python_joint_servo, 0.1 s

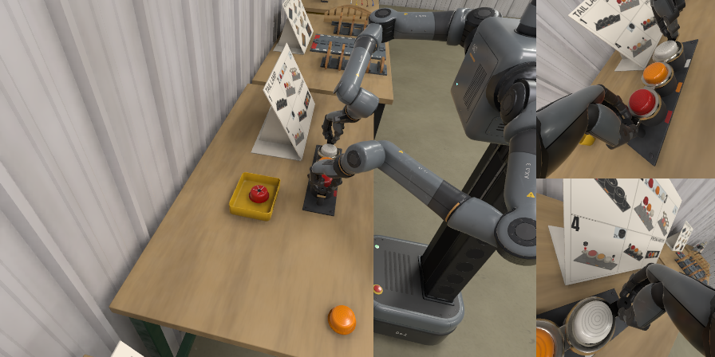R joints 77 35 -88 99 -125 99 -43, 469 -49 75, 0 1 -100, 58 -81 0, 16, tips 13 32 122, 25 64 123, 6 65 124, -13 42 57. L joints -1 62 -25 130 43 -54 14, 467 219 73, 0 1 -100, -83 56 0, 13, tips 25 -34 122, 25 -63 124, 6 -64 123, -13 -40 60. Torso joints 703. Base. Camera 488 959 767, 15 -72 -68, -97 -23 3
right.servo_j([1.352, 0.604, -1.543, 1.719, -2.183, 1.731, -0.751])
right.gripper.move(0.016)
right.move_thumb(0.013, 0.032, 0.122)
right.move_index(0.025, 0.064, 0.123)
right.move_middle(0.006, 0.065, 0.124)
right.move_ring(-0.013, 0.042, 0.057)
left.servo_j([-0.024, 1.084, -0.443, 2.265, 0.748, -0.940, 0.246])
left.gripper.move(0.013)
left.move_thumb(0.025, -0.034, 0.122)
left.move_index(0.025, -0.063, 0.124)
left.move_middle(0.006, -0.064, 0.123)
left.move_ring(-0.013, -0.040, 0.060)
torso.move(0.703)
base.move(0.000, 0.000, 0.000)

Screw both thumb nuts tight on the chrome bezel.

right.servo_j([1.335, 0.558, -1.520, 1.635, -2.124, 1.803, -0.636])
right.gripper.move(0.001)
right.move_thumb(0.021, 0.059, 0.111)
right.move_index(0.024, 0.053, 0.120)
right.move_middle(0.006, 0.053, 0.118)
left.servo_j([0.026, 1.161, -0.450, 2.232, 0.975, -0.869, 0.008])
left.gripper.move(0.000)
left.move_thumb(0.017, -0.059, 0.111)
left.move_index(0.024, -0.051, 0.119)
left.move_middle(0.006, -0.051, 0.118)
left.move_ring(-0.013, -0.041, 0.058)
